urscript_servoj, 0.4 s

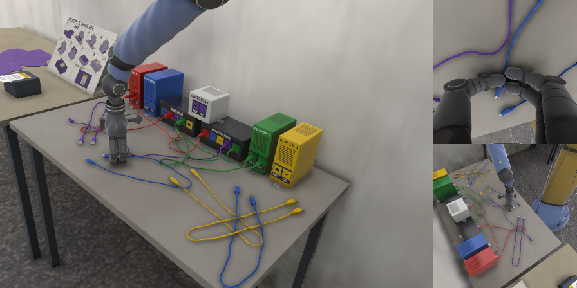R joints 64 70 -106 107 -52 -19 -77, 507 -508 1, -1 1 -100, -95 -31 1, 0, tips 0 -11 157, 15 10 159, -15 10 159. Torso joints 919. Base. Camera -518 -732 673, 86 -9 -50, -4 -99 11
servoj([1.1126, 1.2273, -1.8576, 1.8735, -0.9127, -0.3398, -1.3391])
rq_move(255)
set_thumb([0.000, -0.011, 0.157])
set_index([0.015, 0.010, 0.159])
set_middle([-0.015, 0.010, 0.159])
set_torso([0.919])
set_base([0.000, 0.000, 0.0000])

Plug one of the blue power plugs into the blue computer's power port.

servoj([1.1223, 1.2364, -1.8509, 1.8883, -0.9305, -0.3397, -1.3310])
set_index([0.015, 0.009, 0.158])
set_middle([-0.015, 0.009, 0.159])
set_base([0.000, 0.000, -0.0001])
